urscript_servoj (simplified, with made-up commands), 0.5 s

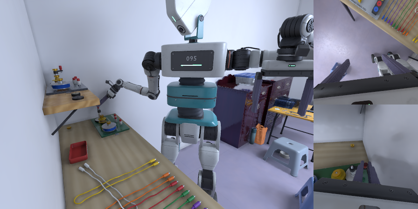R joints -37 6 102 94 66 -64 142, -68 -754 128, 40 -66 -64, -86 -52 0, 15. L joints 99 72 -79 123 -76 105 -127, 349 311 318, 0 0 -100, 0 -100 0, 128. Torso joints 390. Base. Camera 935 52 515, -91 -27 -32, -28 96 -3
right: servoj([-0.6458, 0.1036, 1.7836, 1.6359, 1.1455, -1.1159, 2.4745])
right: rq_move(225)
left: servoj([1.7289, 1.2627, -1.3758, 2.1546, -1.3342, 1.8297, -2.2134])
left: rq_move(0)
set_torso([0.390])
set_base([0.000, 0.000, 0.0000])

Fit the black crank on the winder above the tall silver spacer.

right: servoj([-0.6412, 0.1273, 1.7716, 1.6271, 1.1272, -1.1129, 2.4938])
right: rq_move(191)
set_base([0.000, 0.000, -0.0002])
